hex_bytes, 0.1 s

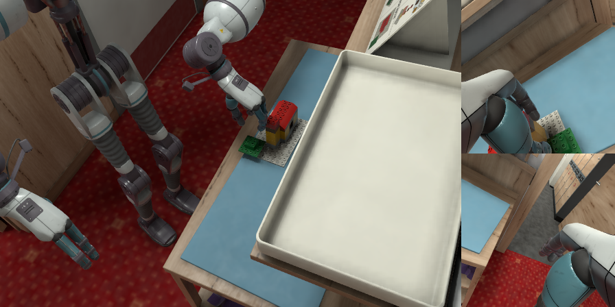R -463 847 412, 1 100 0, 79 -1 -61, 119, tips 21 -14 152, 30 130 154, 6 130 155. L -56 954 801, 6 100 -4, -89 7 45, 23, tips 21 -28 153, 22 -89 154, 9 -54 87. Base. Camera 1096, -10 80 59, 99 12 0

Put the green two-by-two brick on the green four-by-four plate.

8008008008008008000008008008008008008008008008007427DC749800800800CB2800800800800800800800800800800800800
